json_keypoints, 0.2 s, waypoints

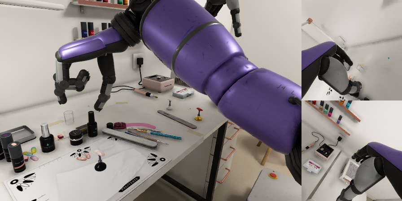R 660 70 300, 0 0 -100, 100 0 0, 168, tips 26 -18 216, 37 182 218, 7 183 219, -22 184 213, -49 181 180. L 760 757 91, 13 13 -98, -72 -67 -19, 51, tips 27 -29 218, 28 -139 220, 11 -76 129, -18 -71 114, -37 -69 103. Camera 233 1041 314, 61 -71 -36, -75 -66 4
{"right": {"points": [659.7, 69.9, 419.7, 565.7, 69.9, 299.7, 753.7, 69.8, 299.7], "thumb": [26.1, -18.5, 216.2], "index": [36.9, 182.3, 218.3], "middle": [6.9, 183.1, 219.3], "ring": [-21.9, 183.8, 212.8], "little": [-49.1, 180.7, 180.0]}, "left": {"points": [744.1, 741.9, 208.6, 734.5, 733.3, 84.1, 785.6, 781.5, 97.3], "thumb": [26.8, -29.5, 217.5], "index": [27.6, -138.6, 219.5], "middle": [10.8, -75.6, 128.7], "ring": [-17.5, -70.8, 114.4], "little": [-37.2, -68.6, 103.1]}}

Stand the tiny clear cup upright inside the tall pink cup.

{"right": {"points": [659.5, 69.9, 419.6, 565.6, 70.0, 299.6, 753.6, 69.9, 299.7]}, "left": {"points": [744.2, 742.0, 208.7, 736.5, 735.2, 84.6, 783.7, 779.7, 96.9], "thumb": [25.8, -38.5, 218.5], "index": [30.6, -145.6, 219.5], "middle": [9.8, -74.6, 124.7], "ring": [-17.5, -70.7, 110.4], "little": [-37.1, -68.6, 101.0]}}
